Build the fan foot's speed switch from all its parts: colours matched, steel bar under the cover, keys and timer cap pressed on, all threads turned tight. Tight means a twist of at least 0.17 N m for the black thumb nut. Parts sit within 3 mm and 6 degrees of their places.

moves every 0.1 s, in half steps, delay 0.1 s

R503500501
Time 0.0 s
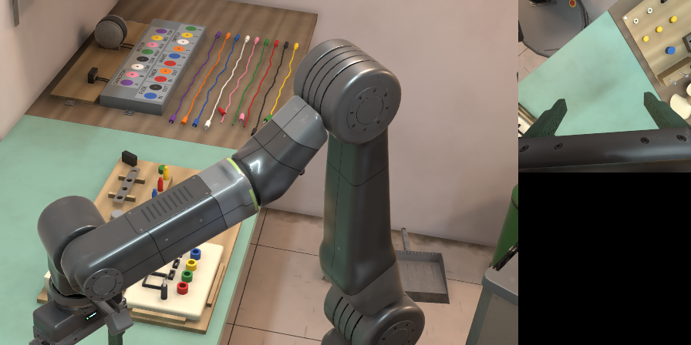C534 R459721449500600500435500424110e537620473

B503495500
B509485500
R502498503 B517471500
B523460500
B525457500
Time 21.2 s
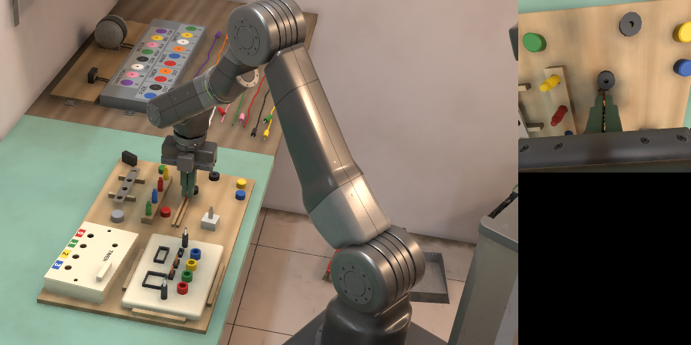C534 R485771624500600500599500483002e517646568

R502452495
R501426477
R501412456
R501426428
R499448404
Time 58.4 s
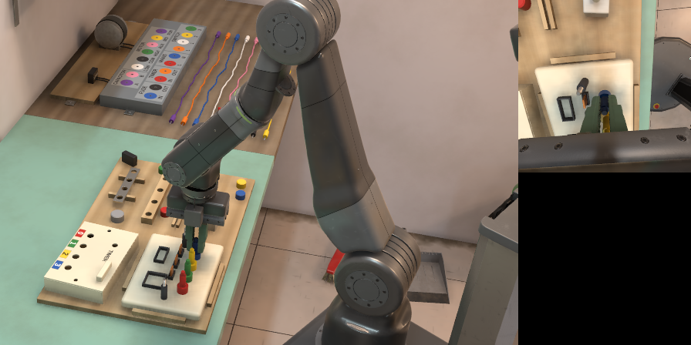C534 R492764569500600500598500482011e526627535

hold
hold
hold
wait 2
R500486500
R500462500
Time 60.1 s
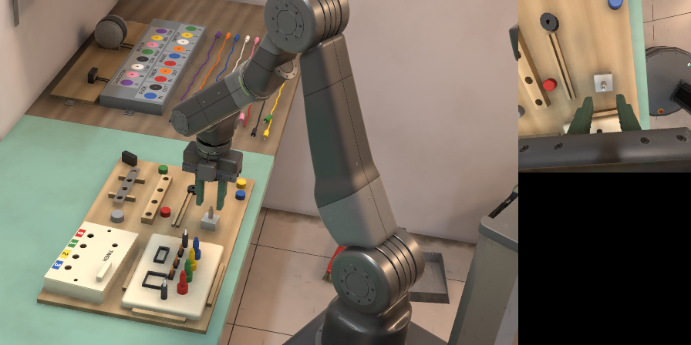C534 R498759599500600499596500471033e530630549

hold
hold
hold
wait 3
R501498497500500500511
hold
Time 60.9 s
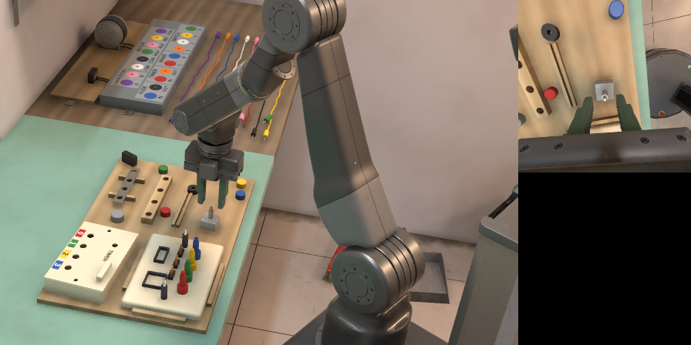C534 R498760601500600500596500471033e529630551

hold
hold
R502512499
R502536499
R502550499
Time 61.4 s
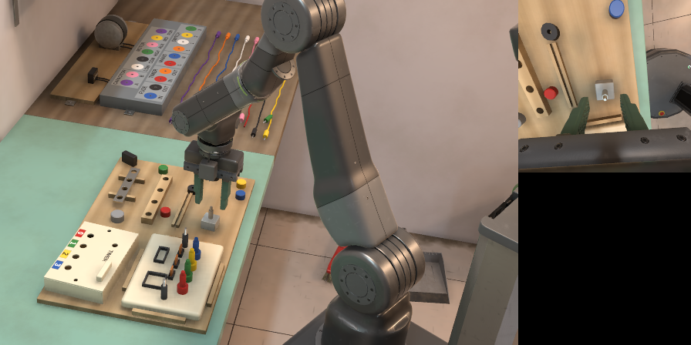C534 R498761601500600500596500471044e529631551

R501548497
R501534497
R502514499
hold
hold
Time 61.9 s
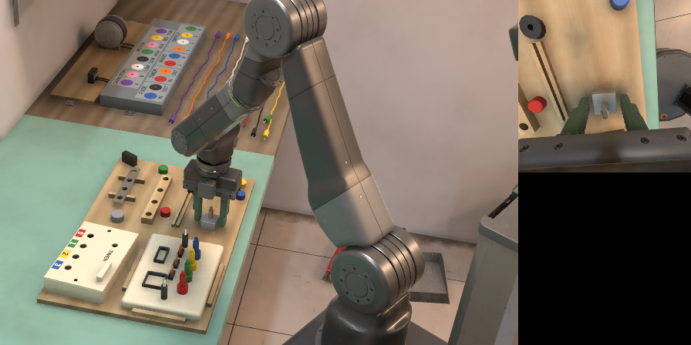C534 R498771601500600500596500471044e523636557

hold
R499498498500502500460
R501500497500502500460
R502500499500500500460
R502498499
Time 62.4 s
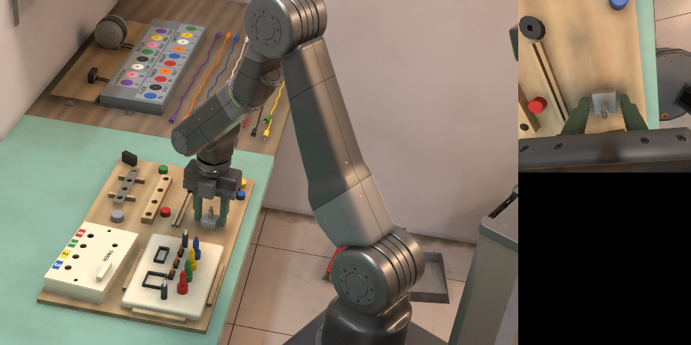C534 R498771601500600500596500470044e523636557

hold
R502498499501500502468
hold
hold
R501486497
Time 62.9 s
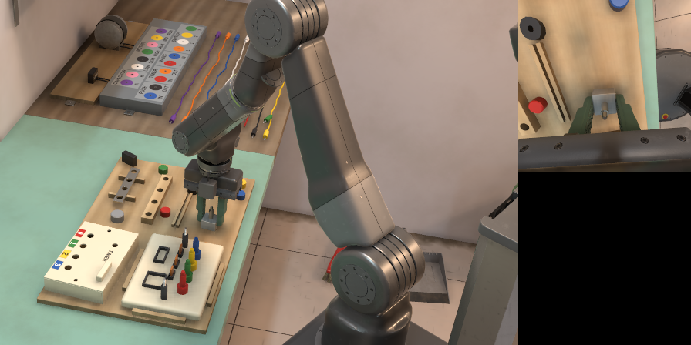C534 R498771601500600500596500470031e523635556

R501464497
R499436494
R496412489
R486410467499498498500
R471432436499496498500
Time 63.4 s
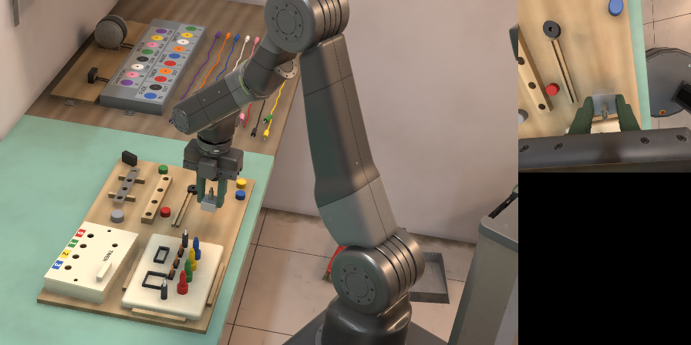C534 R497754598500600500596500471031e533627546

R458460413500494500500
R454484402500492500500
R454496397498492501500
R452500398498494501500
R453502400498494501500
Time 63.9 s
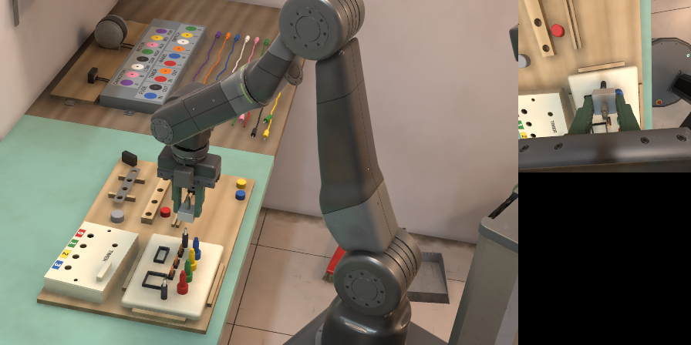C534 R486748574500600500597500477031e534623533

R453506400500494500500
R457520407500494500500
R466540423498494501500
R477552451
R490552478
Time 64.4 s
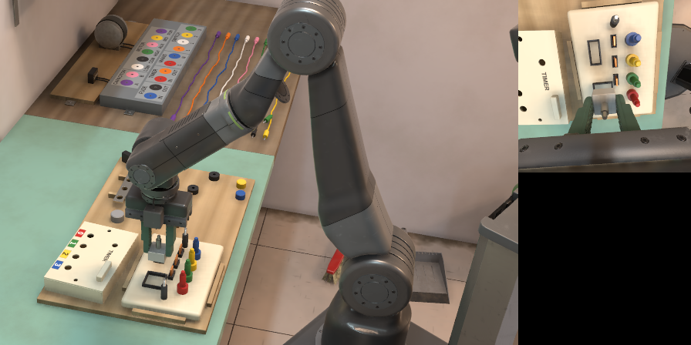C534 R475755550501600500598500482031e529624524

R500538496
R503518501
hold
hold
hold
hold
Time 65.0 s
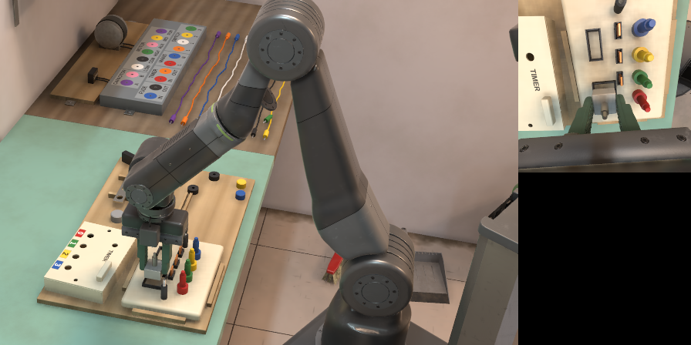C534 R474761549500600500598500482031e521627524

hold
R503498501
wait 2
R503506501
R503514501
R501516502
R501514502
R503514501
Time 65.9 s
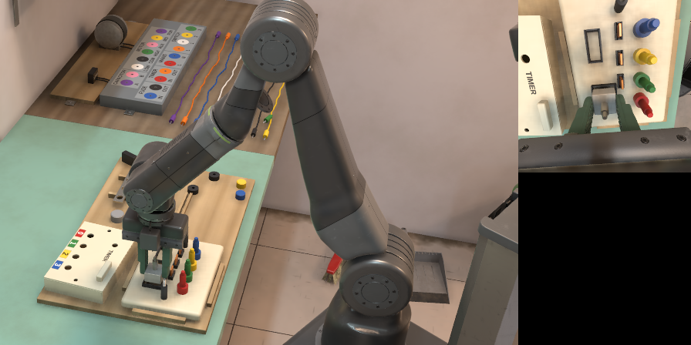C534 R474764549500600500598500482031e519629524

R502514499
R502510499
hold
hold
R503502501500500500510
R503502501500500500508
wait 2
